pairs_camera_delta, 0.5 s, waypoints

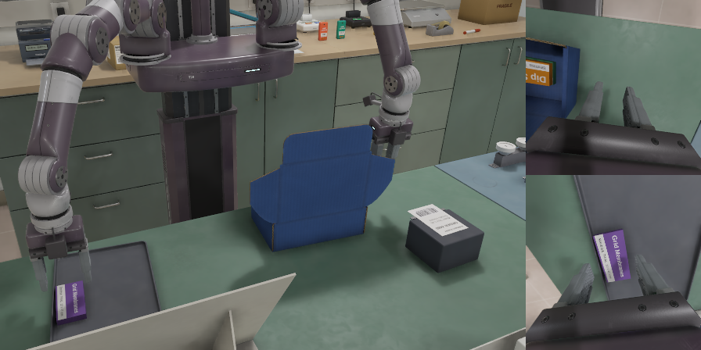R -379 199 958, -1 89 46, 94 -15 30, 68. L 301 -34 1260, -6 80 59, 94 -15 29, 34. Base. Camera 689, 1 -89 -46

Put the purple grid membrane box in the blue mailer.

R: position x=+3 y=+40 z=+15 rotation rx=+0.0 ry=-0.9 rz=-0.5 grip=-6 | L: position x=+0 y=+0 z=+0 | base forward=+0 left=+0 turn_left=+0.0
